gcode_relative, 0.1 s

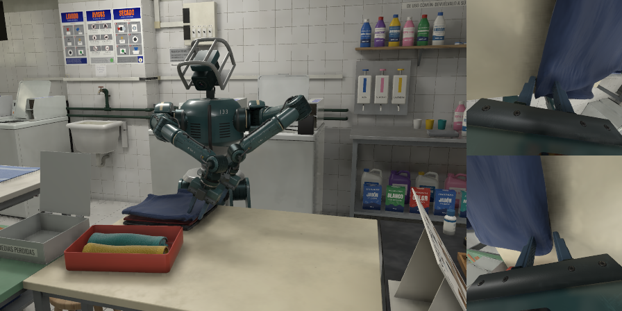R 525 -41 877, -15 -40 -90, 29 86 -43, 35. L 344 27 875, -13 -41 -90, -28 -86 43, 35. Base. Camera 1923 98 1397, -98 0 -22, 0 100 -2

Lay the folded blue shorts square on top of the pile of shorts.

T1 G91 G1 X0.1 Y1.7 Z0.4 A0.5 B-0.4 C0.0 S37.2
T2 G91 G1 X0.4 Y1.3 Z0.2 A0.5 B-0.3 C0.0 S37.6
